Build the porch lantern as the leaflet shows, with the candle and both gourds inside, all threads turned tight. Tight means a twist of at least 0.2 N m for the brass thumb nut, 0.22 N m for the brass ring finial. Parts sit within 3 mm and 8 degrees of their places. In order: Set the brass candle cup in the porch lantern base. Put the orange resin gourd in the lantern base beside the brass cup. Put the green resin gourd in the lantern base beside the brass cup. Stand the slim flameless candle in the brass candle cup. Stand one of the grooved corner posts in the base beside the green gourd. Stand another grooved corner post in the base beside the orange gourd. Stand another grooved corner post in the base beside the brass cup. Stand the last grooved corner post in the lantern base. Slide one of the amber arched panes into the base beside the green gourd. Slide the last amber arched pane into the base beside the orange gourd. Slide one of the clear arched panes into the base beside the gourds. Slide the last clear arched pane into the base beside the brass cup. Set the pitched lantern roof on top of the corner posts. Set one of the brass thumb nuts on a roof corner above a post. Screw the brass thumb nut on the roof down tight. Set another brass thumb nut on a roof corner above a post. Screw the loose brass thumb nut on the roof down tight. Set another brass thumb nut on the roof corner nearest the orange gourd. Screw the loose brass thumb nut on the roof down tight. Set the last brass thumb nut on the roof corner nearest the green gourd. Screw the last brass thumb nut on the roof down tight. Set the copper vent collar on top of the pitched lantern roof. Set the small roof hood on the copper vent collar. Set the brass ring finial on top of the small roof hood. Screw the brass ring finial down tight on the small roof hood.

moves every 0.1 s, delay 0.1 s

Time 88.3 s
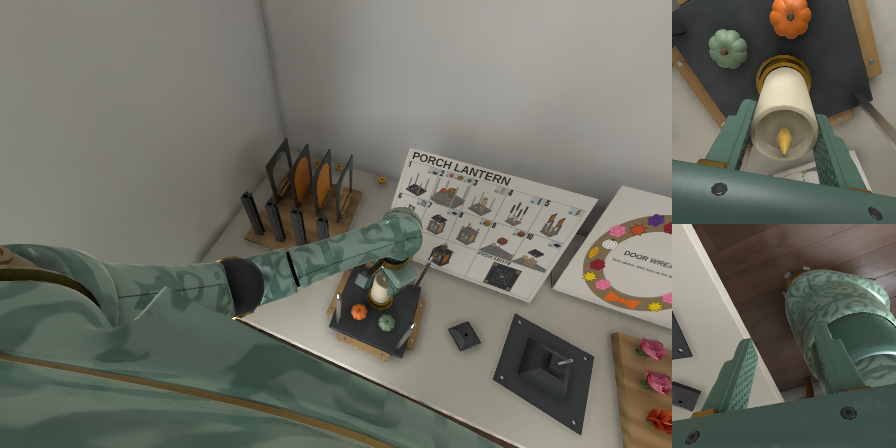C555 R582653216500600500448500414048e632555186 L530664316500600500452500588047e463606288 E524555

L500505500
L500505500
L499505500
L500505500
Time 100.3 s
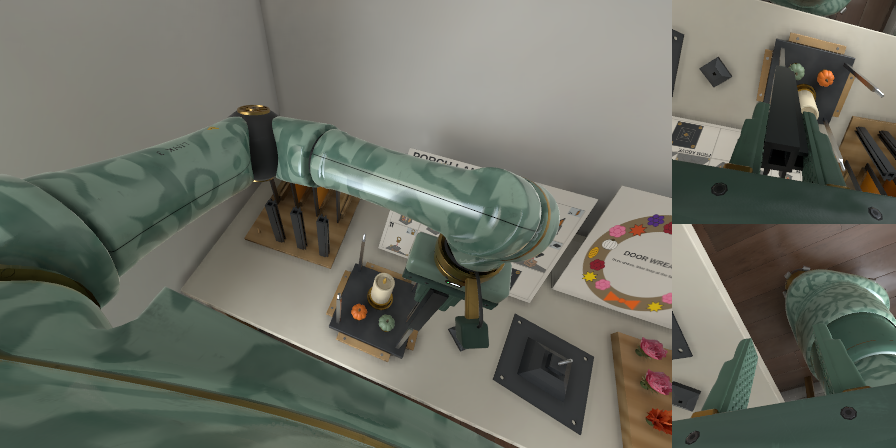C555 R582653216500600500448500414048e632555186 L538609285500600503408499539026e477565320 E524555

L500506500
L500505499
L499505499
L500505499
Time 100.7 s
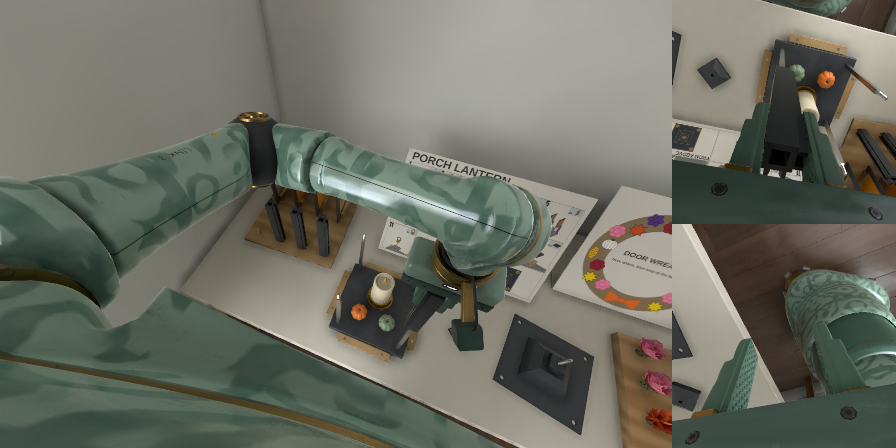C555 R582653216500600500448500414048e632555186 L538612285500600503408499539026e476567319 E524555

L500505500
L500505500
L499506500
L499506500
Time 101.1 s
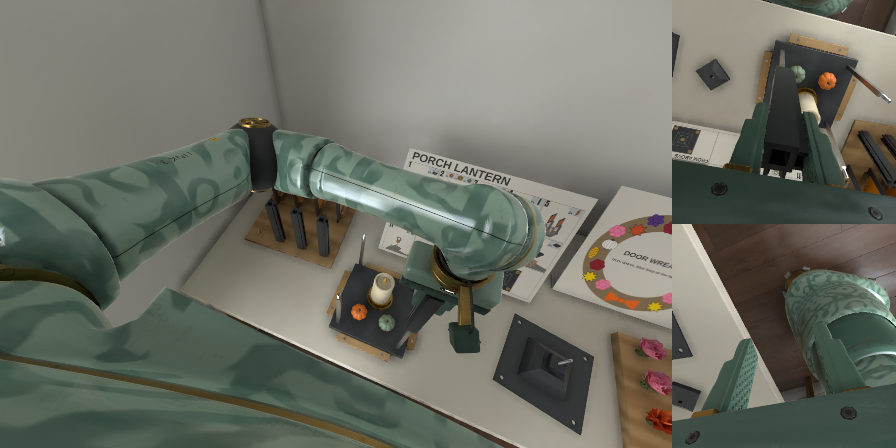C555 R582653216500600500448500414048e632555186 L538614285500600503408499540026e476568319 E524555

L500504500
hold
hold
hold
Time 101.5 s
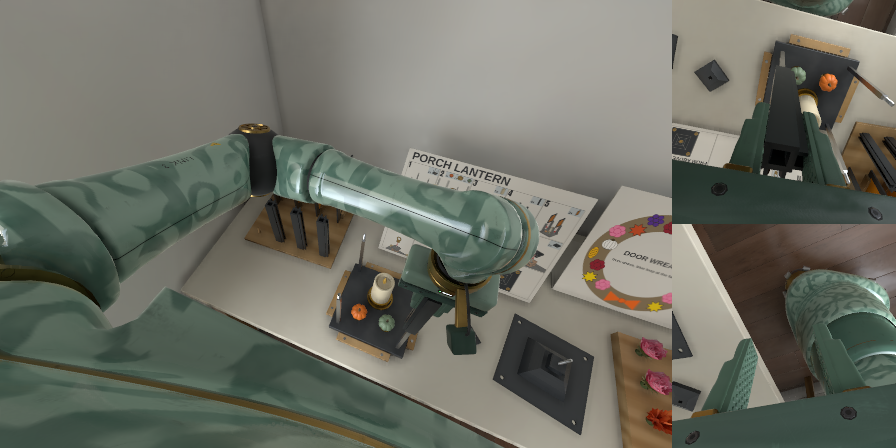C555 R582653216500600500448500414048e632555186 L538616285500600503408499539026e475570318 E524555

L499503500
L500509500
L500518500
L500528500
L499536500
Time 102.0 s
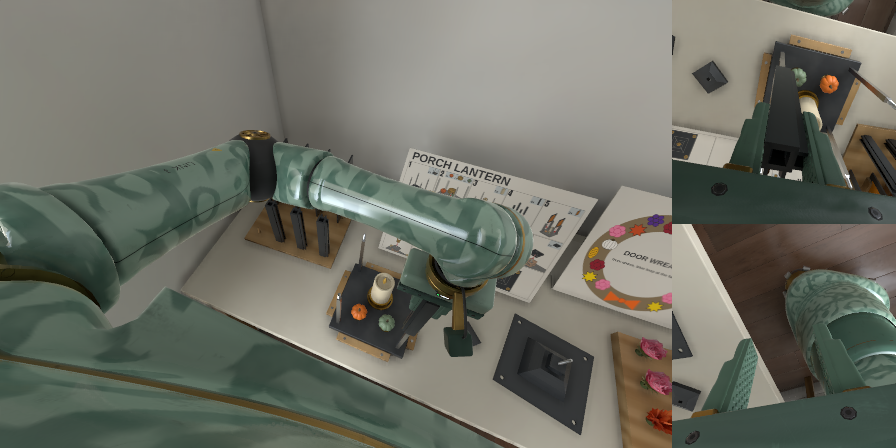C555 R582653216500600500448500414048e632555187 L538620285500600503408499539026e475573317 E524555

L499539500
L500540499
L500541499
L500540499
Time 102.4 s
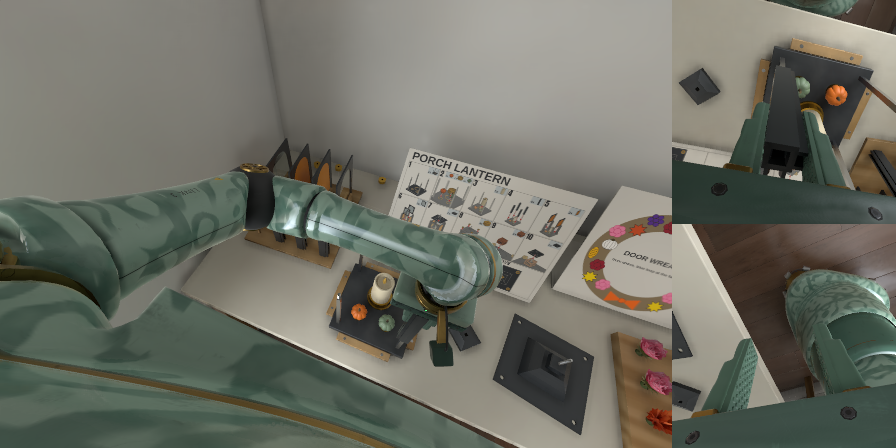C555 R582653216500600500448500414048e632555186 L538636285499600503408498539026e472583311 E524555

L500539499
L500533499
L500523499
L500513499
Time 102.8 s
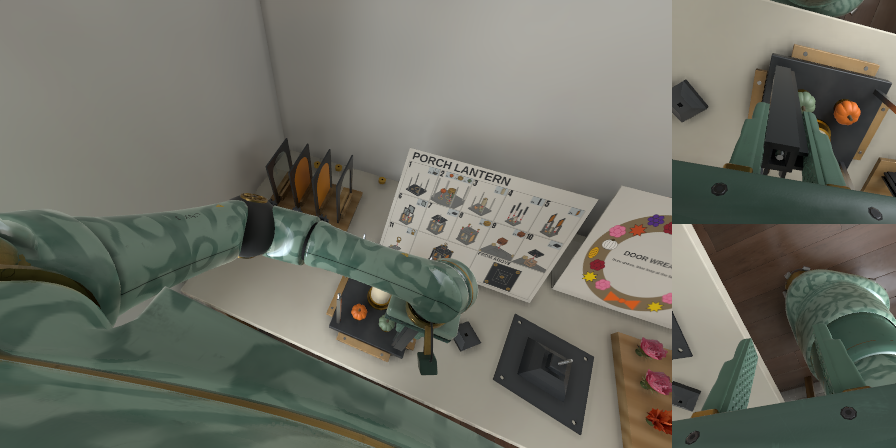C555 R582653216500600500448500414048e632555186 L538651285499600502408498540026e470591305 E524555

hold
hold
L500501499500500500512
hold
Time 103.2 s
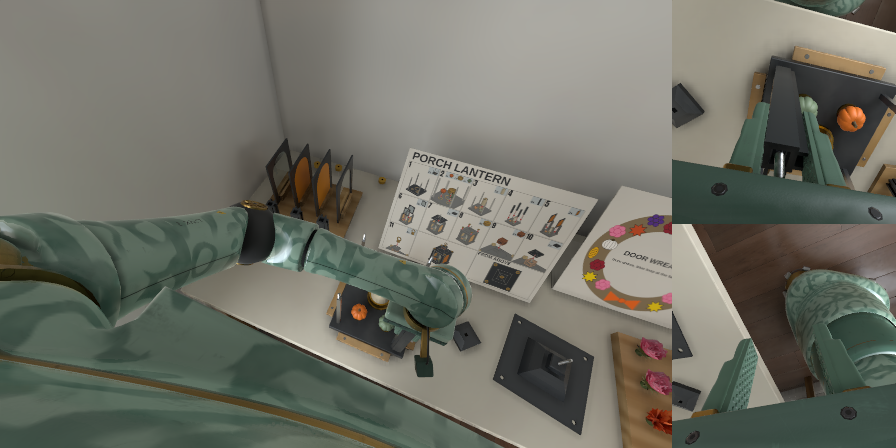C555 R582653216500600500448500414048e632555186 L538656285499600503408498540026e469592304 E524555

L500500500
hold
L500498501
L500492500
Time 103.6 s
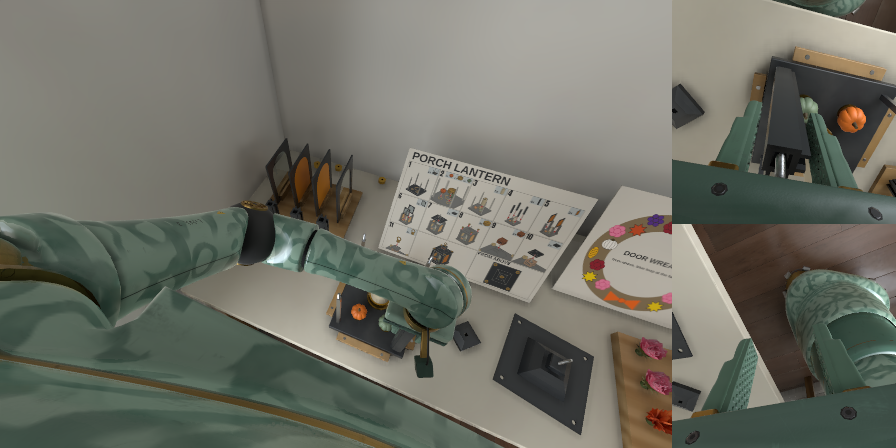C555 R582653216500600500448500414048e632555187 L538656285499600503408498540038e469592304 E524555

L500484500
L500471500
L499461501
L497461502
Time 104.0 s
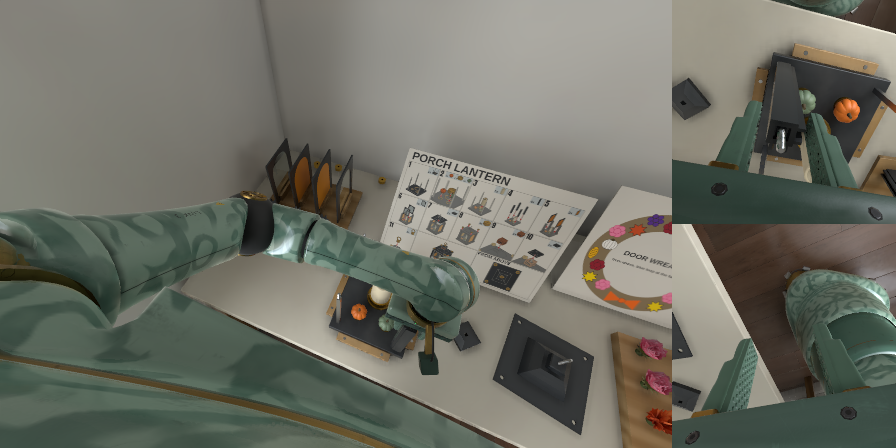C555 R582653216500600500448500414048e632555187 L538647285500600503408499540038e470590306 E524555

L494467506500500500507
L486478514
L476489523
L467497532499499501500
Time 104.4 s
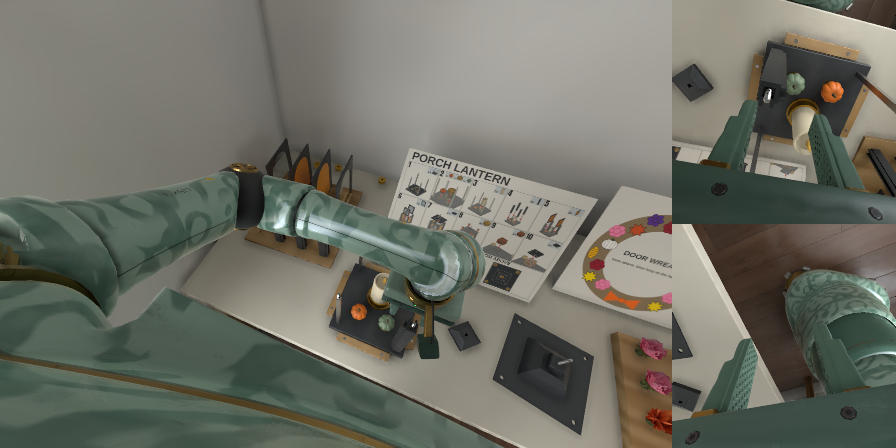C555 R582653216500600500448500414048e632555187 L535636288500600503408499540045e468583313 E524555

L461500539499499500503e453497511
L459501541e450497507
L458502541500499500500e451495504
L459503540e453493502
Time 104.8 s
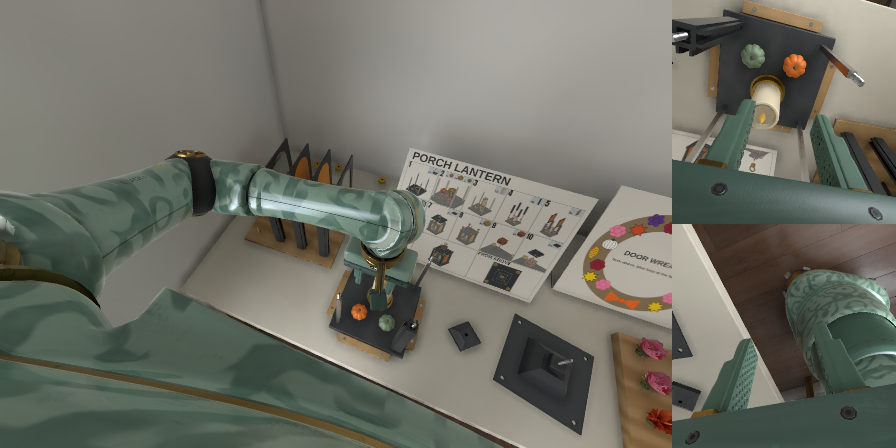C555 R582653216500600500448500414048e632555186 L518635305501600502408500539048e450581318 E524555

L459504540e456493499
L459504540500499500500
L459503541
L459503541499499500500
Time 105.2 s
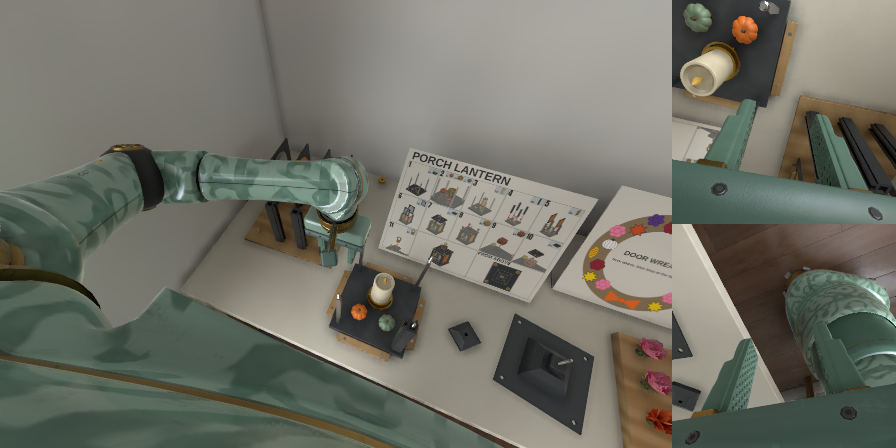C555 R582653216500600500448500414048e632555186 L501636322501600502407500537048e430578318 E524555

L459503540
L459504540500499500500
L459503540
L459503541
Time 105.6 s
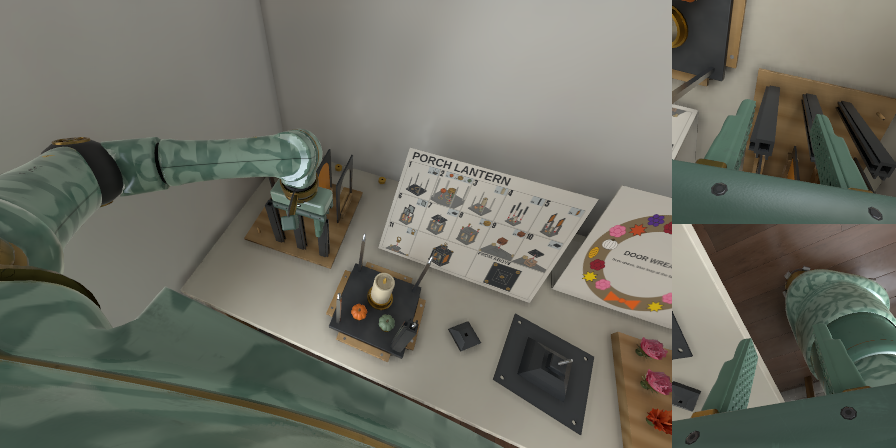C555 R582653216500600500448500414048e632555186 L486638337501600500407501537048e417573315 E524555

L459503540500499500500
L461503537
L465502533500499501500
L475502525
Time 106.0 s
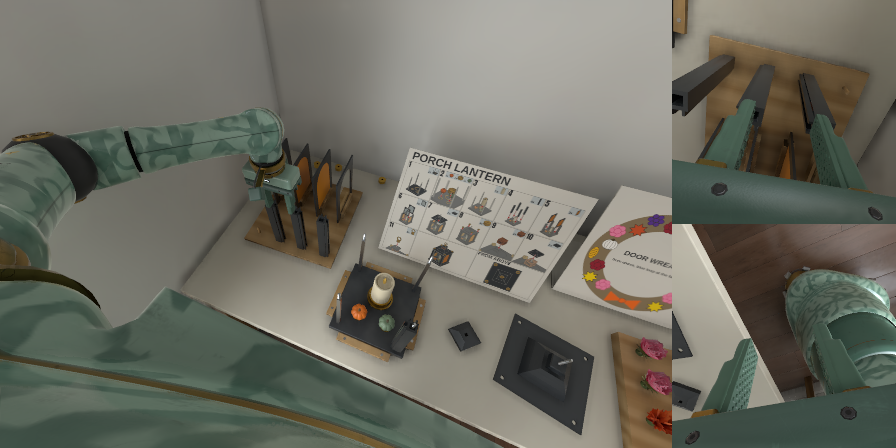C555 R582653216500600500448500414048e632555186 L467639355501600499407501536048e410569314 E524555

L484501516
L492500508501500500500
hold
hold
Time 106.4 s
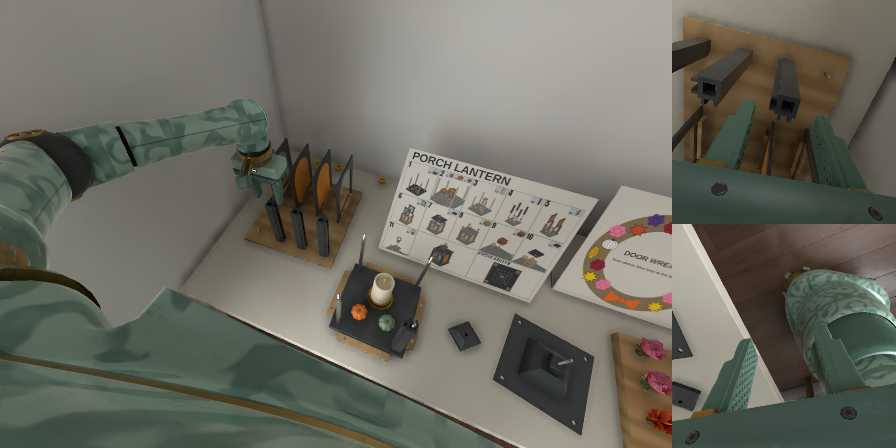C555 R582653216500600500448500414048e632555186 L461639361501600500406501535048e409568313 E524555

hold
hold
L500506499
L500512499
L500519499
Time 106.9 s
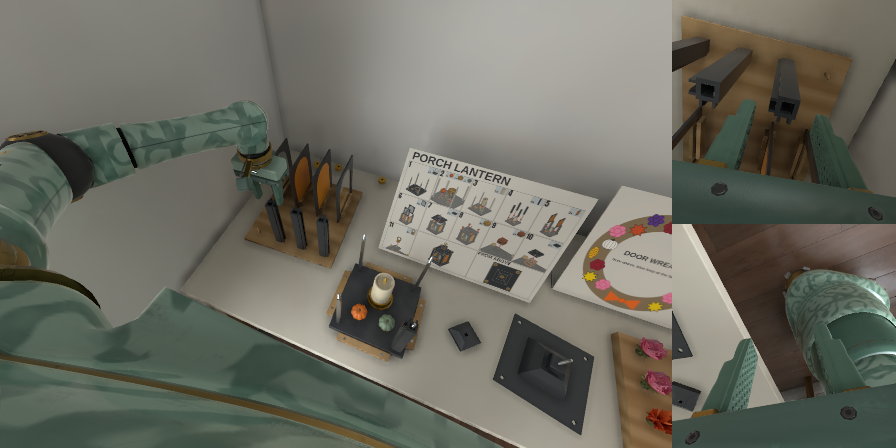C555 R582653216500600500448500414048e632555186 L461640361500600500406500535048e409569313 E524555

L501524500
L500527500
L500526499
L500521499
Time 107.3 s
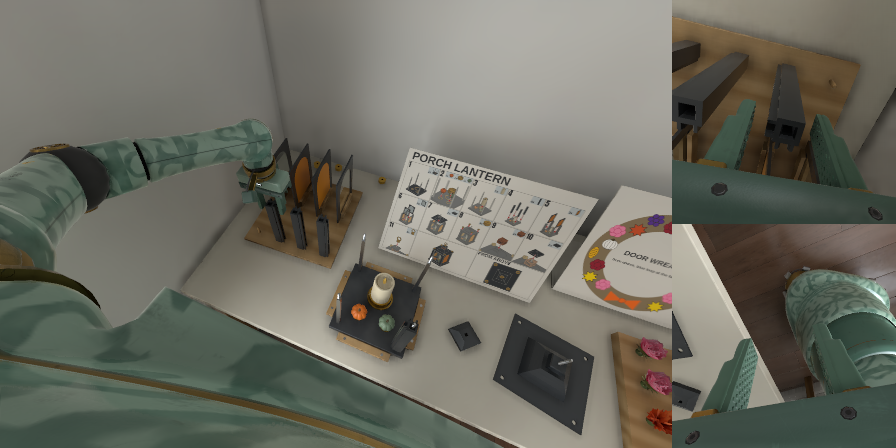C555 R582653216500600500448500414048e632555186 L461651361500600500406500535048e412573313 E524555

L500515499
L500507500
L500503500
hold
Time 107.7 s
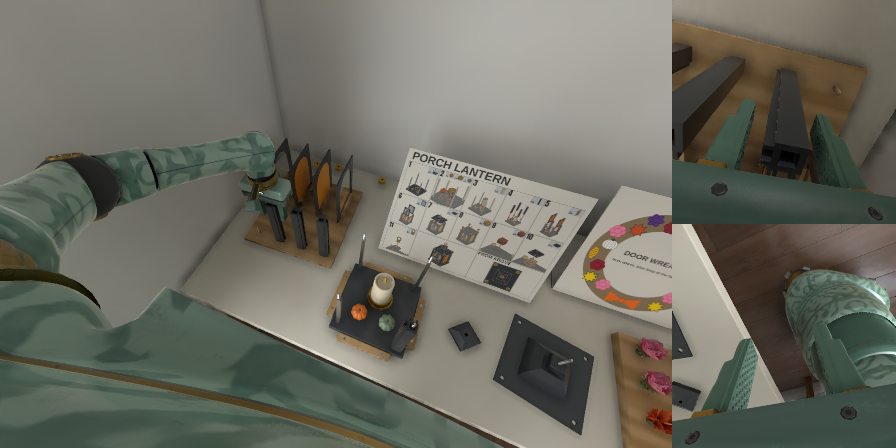C555 R582653216500600500448500414048e632555186 L461657361500600500406501535048e414576312 E524555

L500500499500500501465
L500499499
L500499500
hold
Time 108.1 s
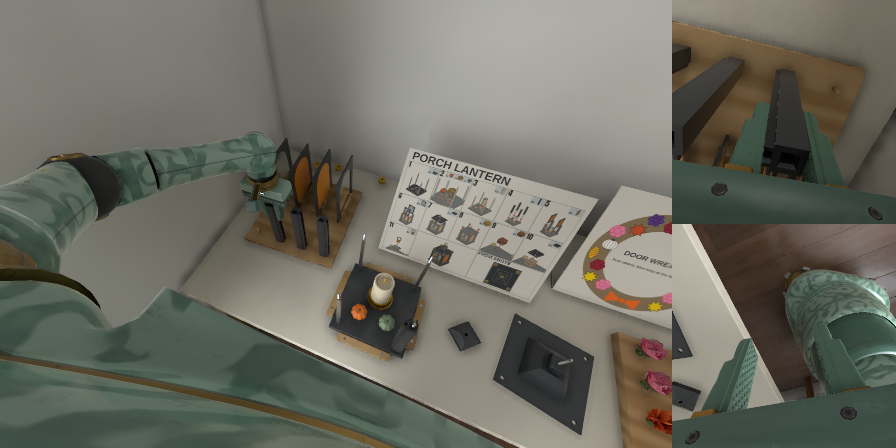C555 R582653216500600500448500414048e632555186 L461657361500600500406500535025e414576312 E524555

hold
hold
Le500505496
Le501513492
Le502518488
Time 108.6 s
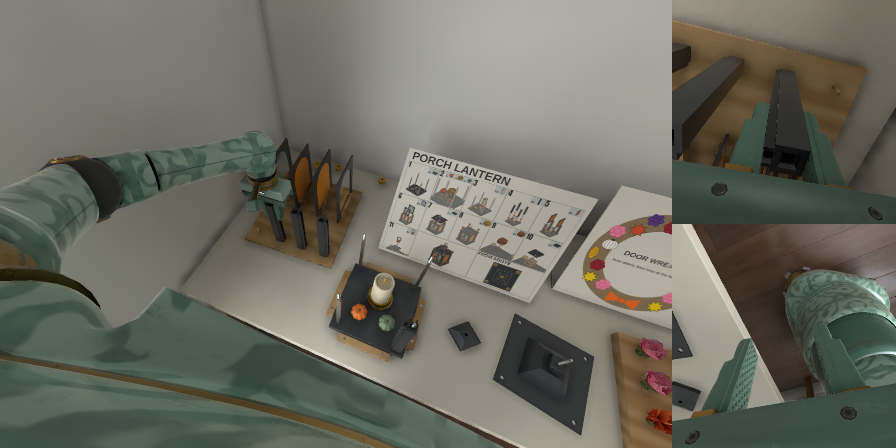C555 R582653216500600500448500414048e632555186 L461657361500600500406500535026e414577312 E524555

Le504520487
Le507521486
Le508520486
Le510520486
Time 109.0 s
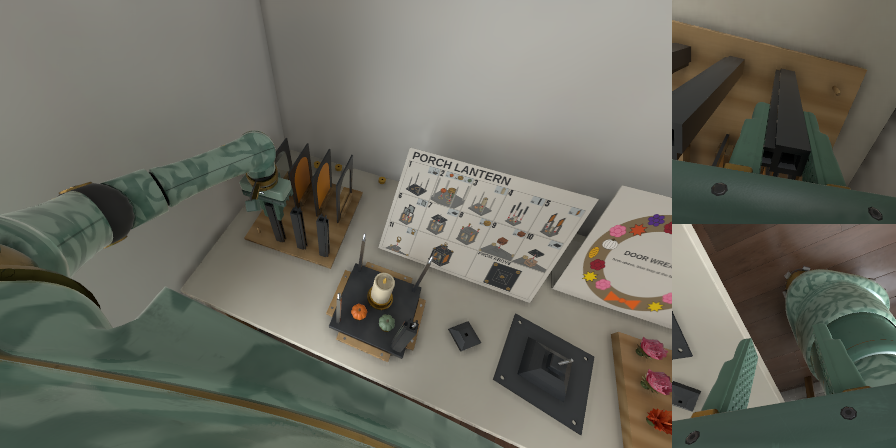C555 R582653216500600500448500414048e632555186 L461657361500600500406500535026e416585307 E524555

Le512521485
Le515521485
Le513516487
hold
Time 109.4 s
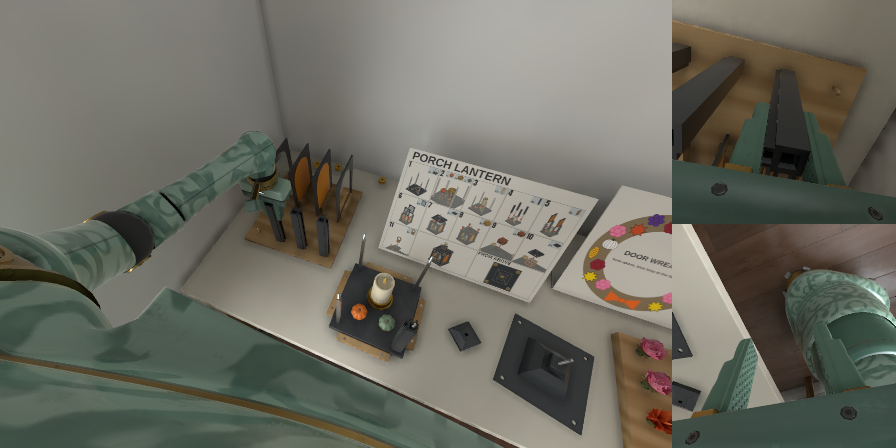C555 R582653216500600500448500414048e632555186 L461657361500600500406500535026e421594301 E524555

L500500500
hold
hold
L500493500
L500484500
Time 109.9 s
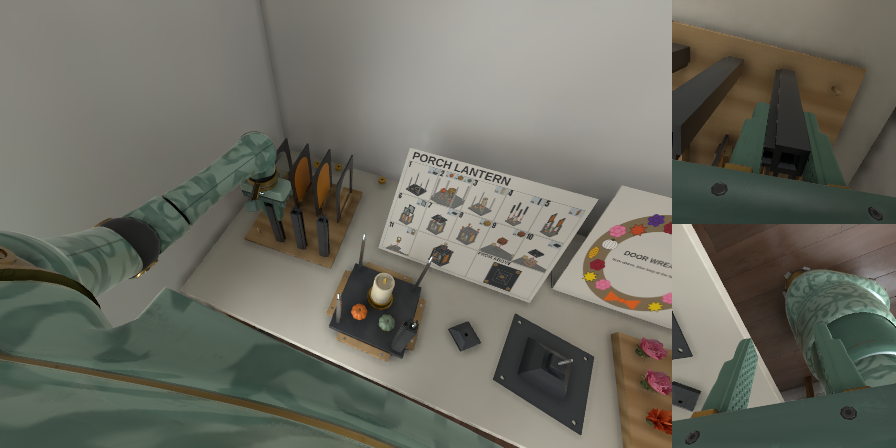C555 R582653216500600500448500414048e632555186 L461657361499600500406500535026e423596299 E524555

L500471499
L501461497500499499500
L503452495
L506447493499500500500
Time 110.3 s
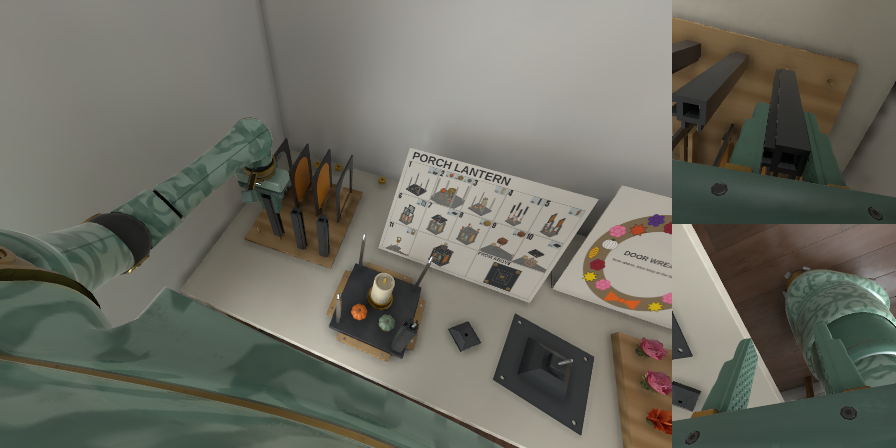C555 R582653216500600500448500414048e632555186 L461646360500600501406500535026e420593300 E524555

L507444492
L508445490
L511447485e489473517
L516451478499501500500e491472516
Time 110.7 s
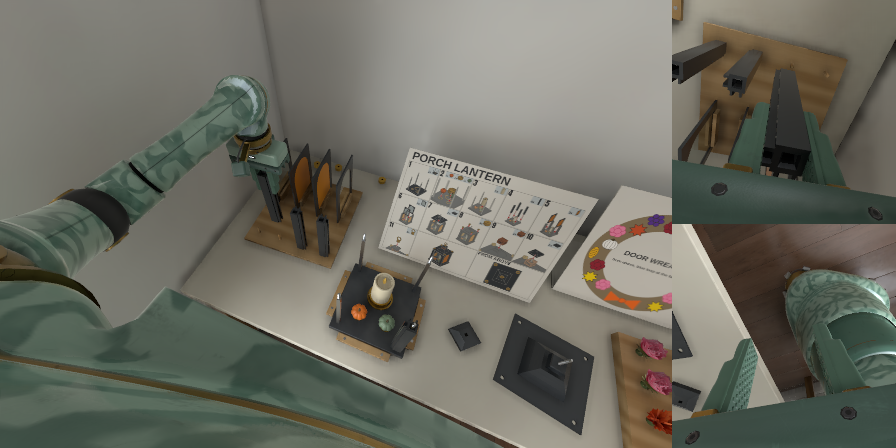C555 R582653216500600500448500414048e632555186 L463626357500600501406500535026e414584306 E524555

L522461469e494474515
L527470462e498478513
L530482456498501500500e504486511
L532489454e510491511
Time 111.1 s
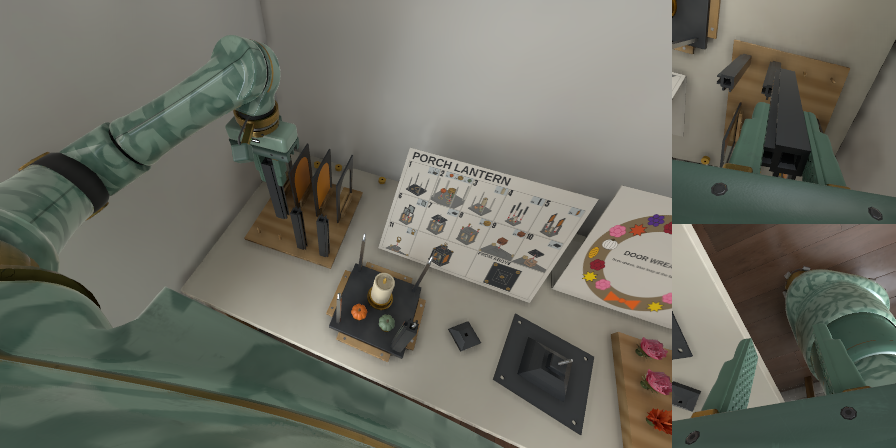C555 R582653216500600500448500414048e632555186 L472607345500600501407499536026e412574312 E524555

L533493453499501499500e515495511
L533494453e520496512
L534494452499501500500e526495515
L533494453499501500500e532496515
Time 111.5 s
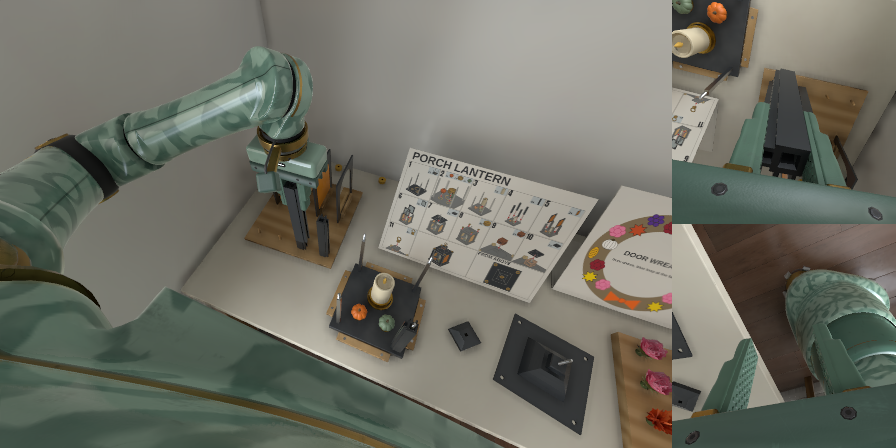C555 R582653216500600500448500414048e632555186 L484604329500600501407500537026e417572316 E524555

L533493454499501500500
L531494456e537488516
L525497463499501500500e533489512
L519500472
